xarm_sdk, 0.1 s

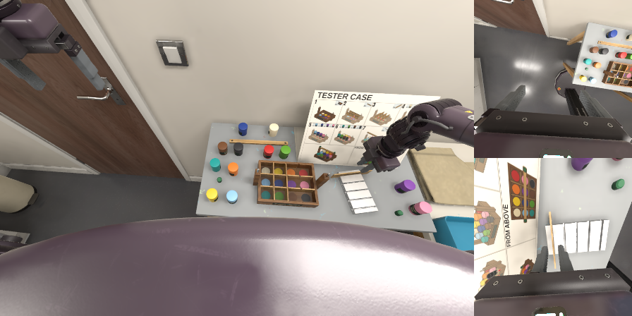R 416 -471 96, 0 0 -100, -99 -12 0, 20. L 421 332 473, 0 0 -100, 0 -100 0, 110. Base. Head 0 62. Camera 119 -1 727, 47 0 -88, 0 -100 0
right.set_servo_cartesian([415.9, -471.1, 96.2, 180.0, 0.0, -83.3])
right.set_gripper_position(156)
left.set_servo_cartesian([420.5, 331.8, 472.8, -180.0, 0.1, 0.0])
left.set_gripper_position(850)
base.move(0.0, 0.0, 0.0)
head.move(0.0, 62.0)

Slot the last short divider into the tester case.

right.set_servo_cartesian([415.9, -470.9, 91.1, 179.9, 0.0, -83.2])
left.set_servo_cartesian([420.9, 331.7, 472.7, -180.0, 0.1, 0.0])
base.move(-0.1, -0.1, 0.0)
head.move(0.1, 62.0)
